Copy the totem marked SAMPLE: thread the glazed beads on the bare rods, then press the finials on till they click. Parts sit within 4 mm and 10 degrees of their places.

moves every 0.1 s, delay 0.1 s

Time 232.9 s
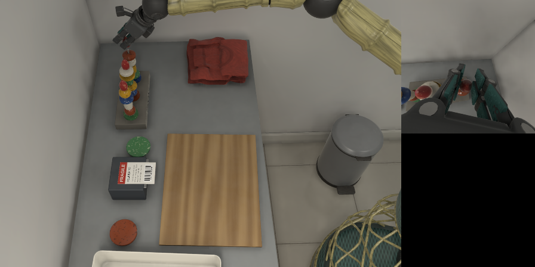C558 R436751506442579521535500594025e589699491

R501499499
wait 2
R500499499
hold
R500503499
R501509499e500506504
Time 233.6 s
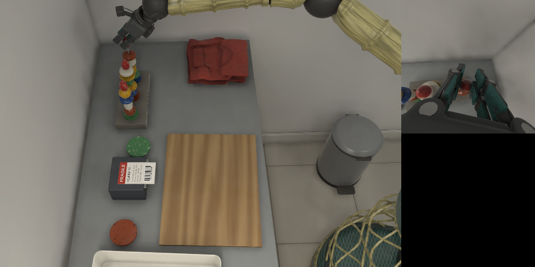C558 R436751506442579521535500594025e589698491

R501512499
R500512500
R500509500
R500508499
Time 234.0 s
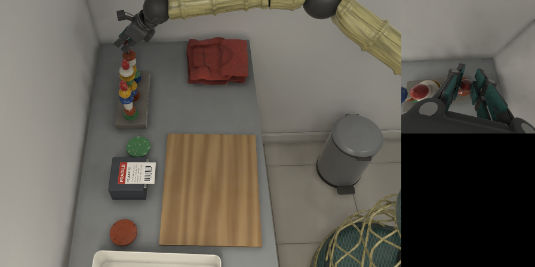C558 R436756506442579521535500594025e589701492

R501508499
R500509500
R500509500
R499512500
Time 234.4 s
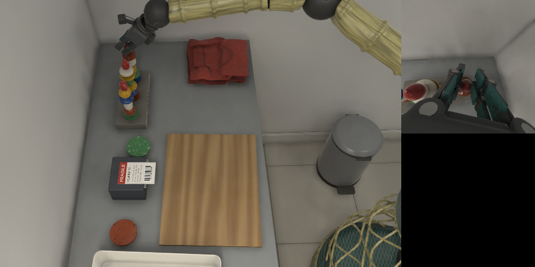C558 R436759506442579521535500594025e589702492

R499513500
hold
hold
R499511499
R500510499499501498500
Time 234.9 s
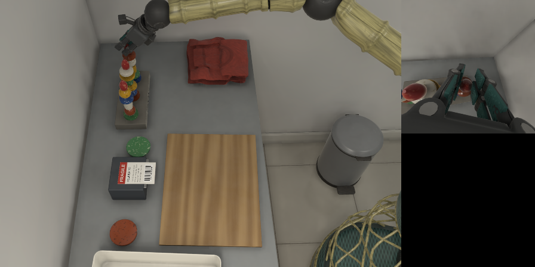C558 R436759506441578522535500594025e589702492

hold
R500509499499500498500
hold
hold
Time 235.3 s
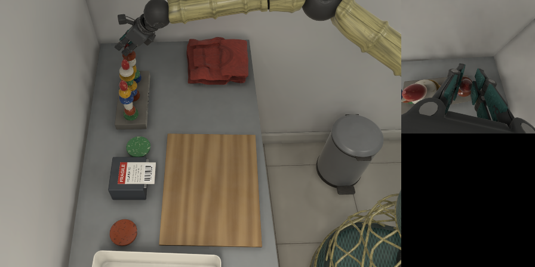C558 R436759506442579522536500593025e588702492

hold
R500508498
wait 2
R500506499
R500505499
R500508499
R500511499
R500513499
R499515499
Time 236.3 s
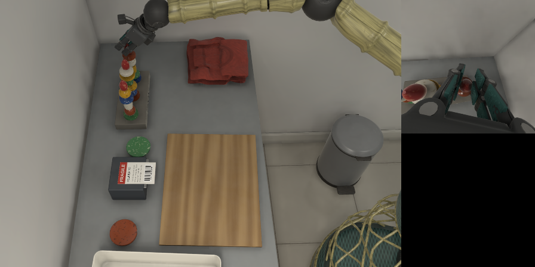C558 R436759506442579522535500593025e588702491

hold
R499516499
R499517499
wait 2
R499519499
R499520499
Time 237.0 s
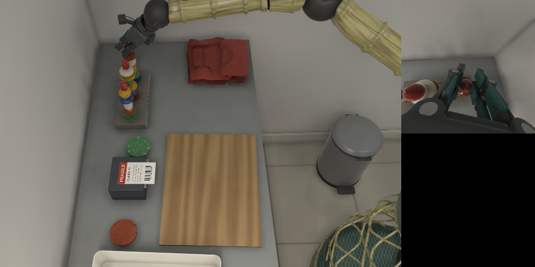C558 R436759506442578522535500593025e588702491

hold
R498517499
hold
hold
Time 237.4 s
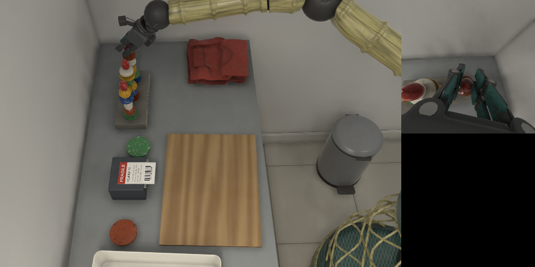C558 R436761506442579521535500594025e588703492

R498516500
R498518500
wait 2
R497520499
R497522500
hold
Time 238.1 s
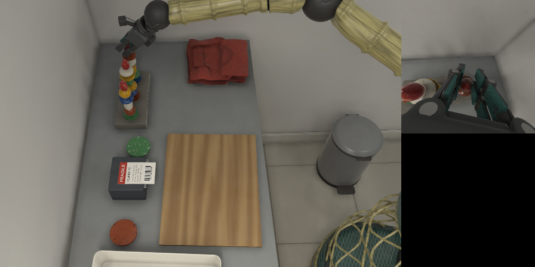C558 R436761506442579522535501593024e588703491

hold
R497524500
R497526500
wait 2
R496528500
R496530500
hold
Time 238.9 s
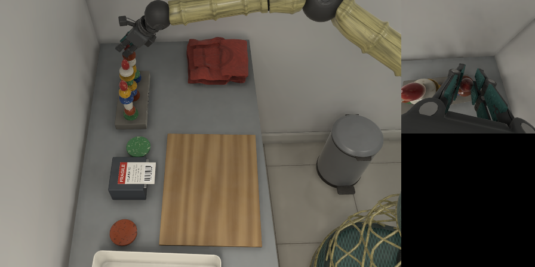C558 R436761506442578522536501593024e588703491

hold
R498520500e498509503
R499512499
R499510499
hold
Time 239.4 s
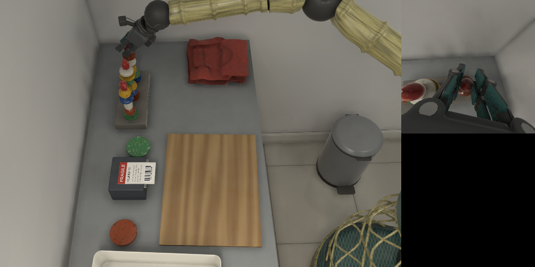C558 R436761506442579521536501593024e588703492

hold
R499509499
R499508499
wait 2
R499502499
R499499499
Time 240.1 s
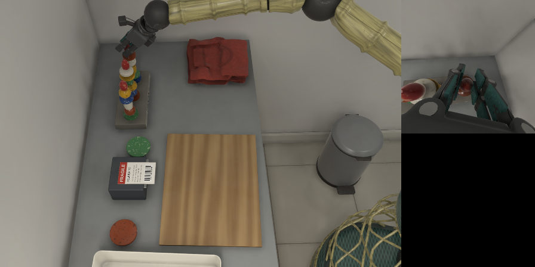C558 R436761506442579521535501593024e588703492

R499501499
R499505499
R498512499
R497519500
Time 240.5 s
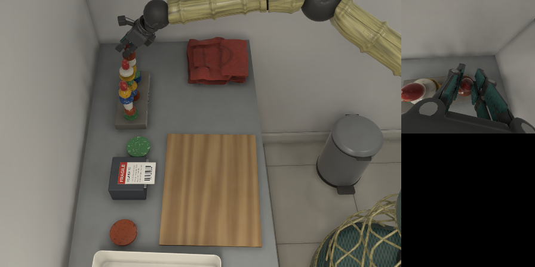C558 R436761506443579521535501594025e588703492

R497527500
R496532500
R496534500
hold
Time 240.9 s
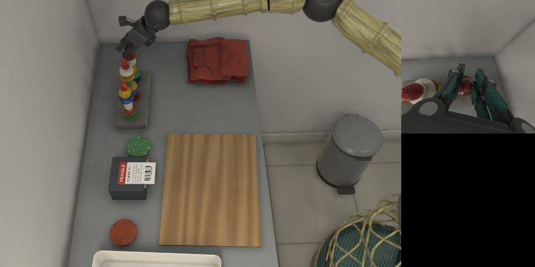C558 R436761506442578522536501593024e588703492

hold
R497522500
R499512499e500504502
R499510499
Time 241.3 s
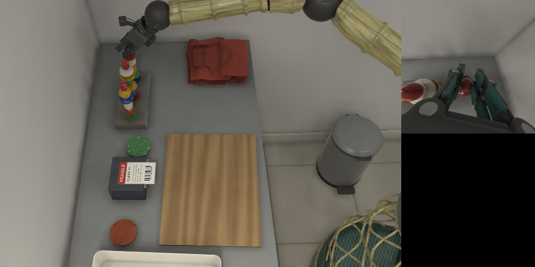C558 R436761506442579522536501593024e588703492

hold
hold
R499509499
R499508499
hold
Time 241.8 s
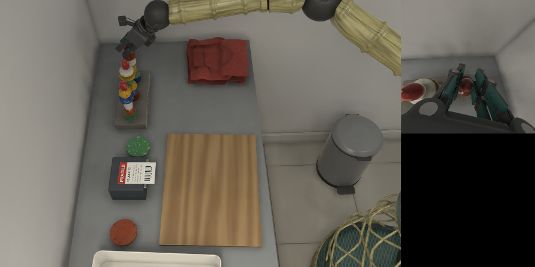C558 R436761506442579521535501593024e588703492

hold
R500502499
R500498499
R500496499
hold
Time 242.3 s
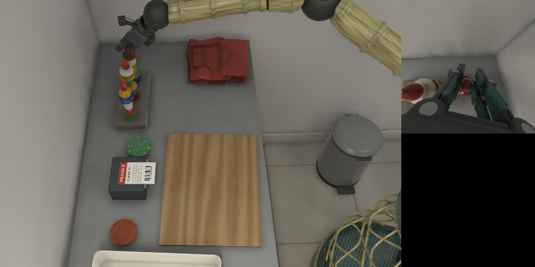C558 R436761506443580521535501594025e588703492

hold
R500498499
R500499500500500500513
R500500500
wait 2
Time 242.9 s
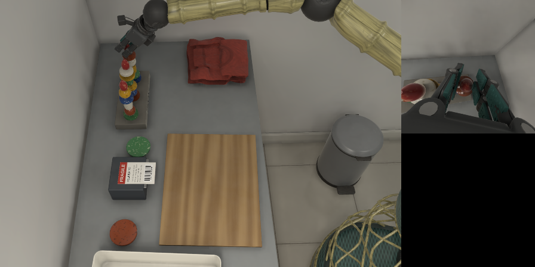C558 R436761506443580521535501594038e588703492

hold
hold
R502492499
R505483498
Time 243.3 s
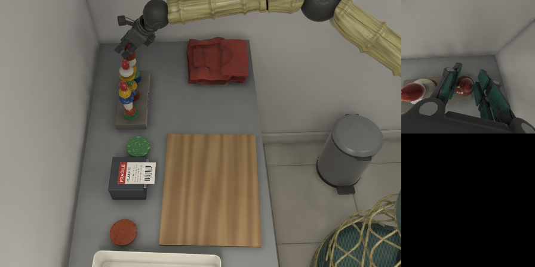C558 R436760506443580521535501594038e588702492

R511472495
R517465493501500500540e517475508
R523462491501500500540e523473513
R527464489500500500540
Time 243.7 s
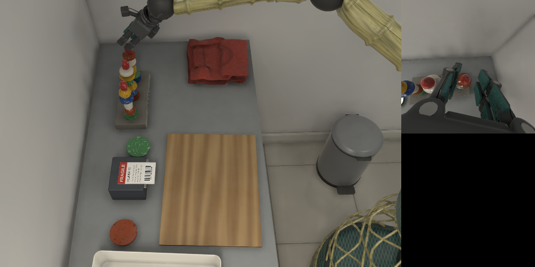C558 R442748504443579522535500594046e593695494

R527469490499500500540
R524475491499500499534
R518483493500500499500
R511490495
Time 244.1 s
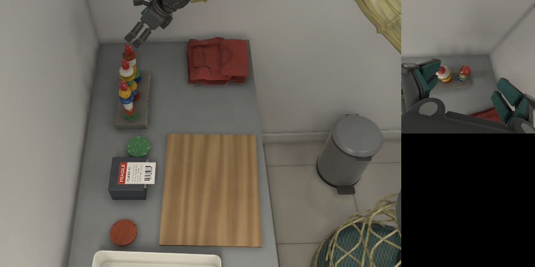C558 R453735500443579521535500593112e604683499

R505496497
hold
hold
hold
hold
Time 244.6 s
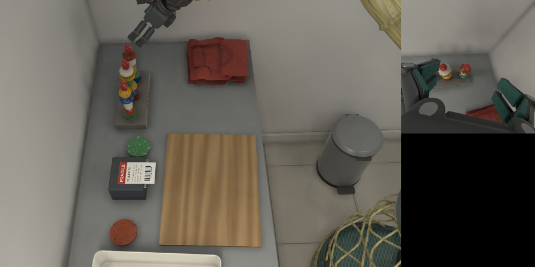C558 R455734499443579521535500594112e606680500

hold
hold
hold
R501499500
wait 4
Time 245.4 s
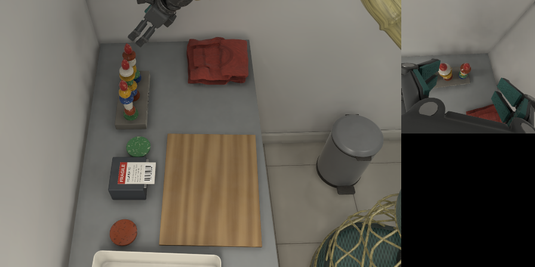C558 R455734500443579521535500594112e607680500

hold
hold
hold
hold
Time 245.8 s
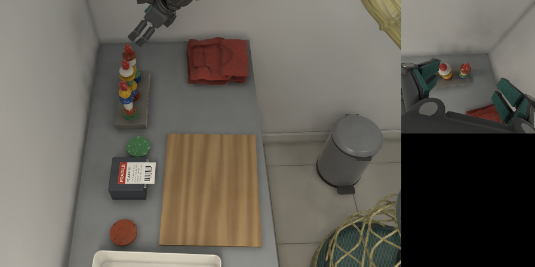C558 R455734500443579521535500594112e607680500

done
